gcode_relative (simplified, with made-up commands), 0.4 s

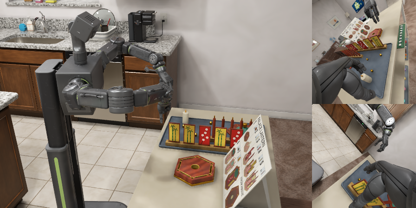R 440 -71 210, 0 0 -100, 0 100 0, 81, tips 13 -11 103, 20 89 104, 5 90 105, -8 34 56, -18 33 50. L 454 276 195, 1 0 -100, -64 76 -1, 54, tips 13 -6 105, 20 -72 106, 5 -73 105, -8 -34 56, -18 -33 50. Base. Camera 480 -1542 979, -4 90 -43, 100 4 -2

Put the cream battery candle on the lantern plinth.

T1 G91 G1 X2.4 Y1.2 Z-0.9 A-0.1 B0.2 C0.0 S80.6
T2 G91 G1 X2.7 Y1.3 Z-1.0 A-0.1 B0.2 C0.0 S54.6
M100 (base) 82.0 38.7 -8.8
